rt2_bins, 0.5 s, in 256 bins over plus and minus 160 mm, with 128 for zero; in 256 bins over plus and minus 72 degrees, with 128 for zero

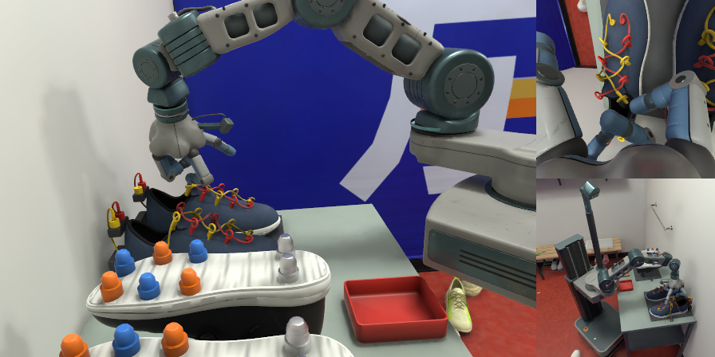R 600 326 141, 25 -18 -95, -4 98 -19, 83, tips 0 -125 137, 21 0 125, 0 -23 99, -21 0 125. Base. Camera -122 708 433, 72 -60 -34, -66 -75 -7

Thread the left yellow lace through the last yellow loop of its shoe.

0 129 128 124 129 127 128 124 128 128 128 128 128 128 128 128 128 128 128 128 128 128 128
